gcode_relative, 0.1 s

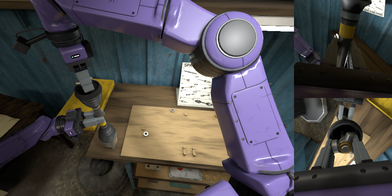R 487 14 465, 0 -1 -100, 98 20 0, 41. L 492 10 290, -16 -99 1, 99 -16 0, 25. Base. Head -23 45. Camera 126 -32 714, 65 -28 -71, -40 -92 0

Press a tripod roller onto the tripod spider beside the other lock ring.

T1 G91 G1 X0.0 Y0.0 Z0.0 A0.0 B0.0 C-4.1 S31.4
T2 G91 G1 X0.0 Y0.0 Z0.0 A0.0 B0.0 C0.0 S14.5
